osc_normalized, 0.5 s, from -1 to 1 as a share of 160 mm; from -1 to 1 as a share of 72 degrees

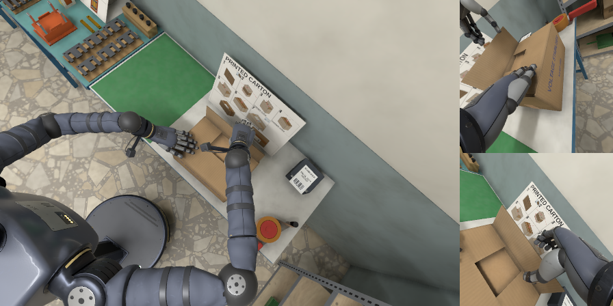R 644 -269 1114, 16 4 -99, 93 34 16, 66, tips 15 5 125, 21 85 126, 4 86 125, -13 86 121, -27 88 109. L 501 -67 969, 5 -9 -99, -43 90 -11, 30, tips 55 -104 74, 28 -143 98, 4 -155 100, -18 -144 98, -40 -123 85. Base. Camera 314 -335 1969, 30 6 -95, 56 -82 13

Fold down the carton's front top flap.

[0.031, -0.032, -0.249, 0.019, -0.022, -0.170, -0.32, 0.000, 0.025, -0.006, -0.001, -0.004, -0.004, 0.000, 0.001, -0.004, 0.000, 0.000, 0.000, 0.000, 0.000, 0.000, 0.000, 0.000, 0.000, 0.000, 0.000, 0.000, 0.68, 0.000, 0.000, 0.000, -0.007, -0.006, -0.010, 0.000, 0.012, 0.009, -0.003, -0.002, -0.008, 0.000, 0.000, 0.000, 0.000, 0.000, 0.000]
